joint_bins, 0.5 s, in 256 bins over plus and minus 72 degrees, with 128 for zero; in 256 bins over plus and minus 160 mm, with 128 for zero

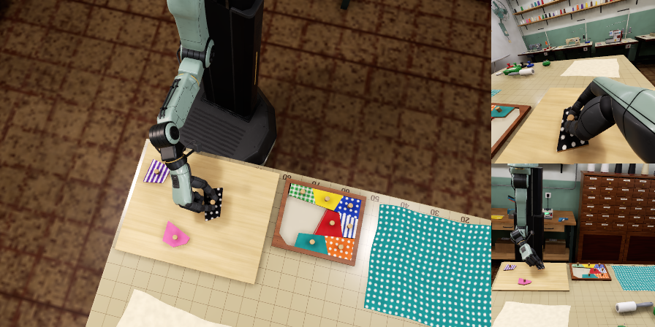R joints -13 -7 118 34 -67 19, 485 262 83, -10 69 -72, 99 15 0, 2, tips 19 39 149, 22 68 150, 8 52 84, -13 49 74. Torso joints 721. Camera 655 457 1411, -24 -11 -96, -45 90 1

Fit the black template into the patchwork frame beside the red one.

88 126 131 82 145 181 0 128 128 128 128 128 128 128 128 128 128 128 128 128
